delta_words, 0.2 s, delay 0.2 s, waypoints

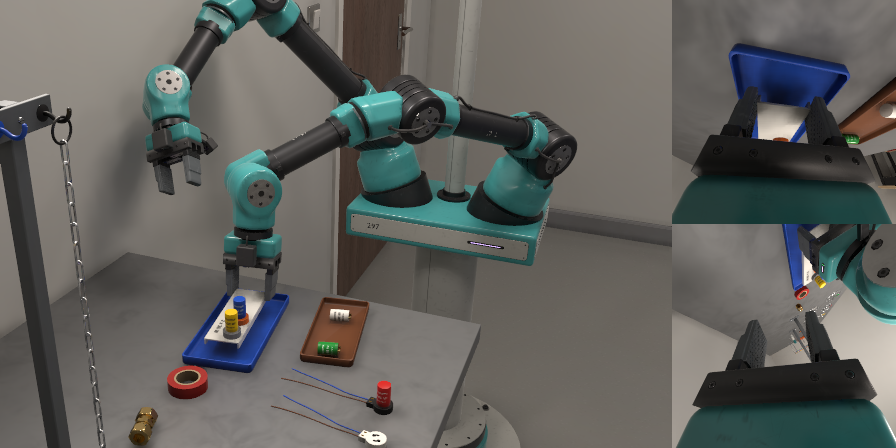R -282 514 1341, 20 77 -61, 89 -40 -21, 50. L -141 680 1237, -4 98 -17, 98 0 -21, 60. Camera 1574, 1 40 91, 100 -2 0

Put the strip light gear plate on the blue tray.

R near 1 tipaway 0 L right 2 down 22 tipaway 0 close 10
